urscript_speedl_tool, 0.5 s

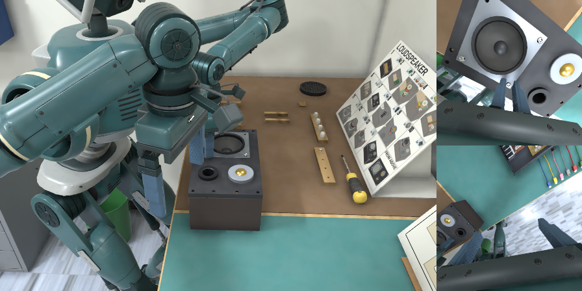R -56 347 415, 0 100 0, -38 0 -93, 110. L -25 526 738, 0 100 0, 30 0 -95, 13. Base. Camera 656, 0 57 82, 100 0 0

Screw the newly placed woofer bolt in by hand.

speedl(in_tool([0.000, 0.000, 0.000, 0.00, 0.00, 0.00]), a=5) # right
rq_move(0) # right
speedl(in_tool([0.000, 0.000, 0.001, 0.00, 0.00, -0.64]), a=5) # left
rq_move(224) # left
set_base([0.000, 0.000, 0.000])
